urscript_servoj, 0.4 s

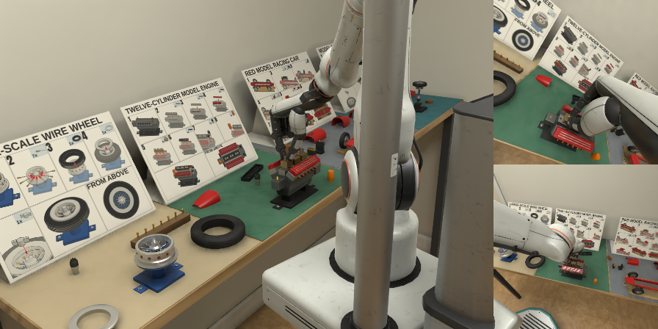R joints 36 -4 133 48 39 -99, 495 -161 145, 7 2 -100, 99 15 7, 0, tips 22 55 176, 23 77 178, 9 64 90, -14 61 80, -32 59 73. Torso joints 527. Base. Camera -468 675 641, 75 -54 -38, -60 -80 -5
servoj([0.6256, -0.0777, 2.3298, 0.8407, 0.6771, -1.7358])
rq_move(255)
set_thumb([0.022, 0.055, 0.176])
set_index([0.023, 0.077, 0.178])
set_middle([0.009, 0.064, 0.090])
set_ring([-0.014, 0.061, 0.080])
set_little([-0.032, 0.059, 0.073])
set_torso([0.527])
set_base([0.000, 0.000, 0.0000])

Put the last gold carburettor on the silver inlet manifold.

servoj([0.6267, -0.0686, 2.3386, 0.8672, 0.6665, -1.7618])
rq_move(254)
set_thumb([0.023, 0.062, 0.174])
set_index([0.024, 0.070, 0.175])
set_middle([0.009, 0.064, 0.089])
set_ring([-0.014, 0.061, 0.079])
set_little([-0.031, 0.060, 0.072])
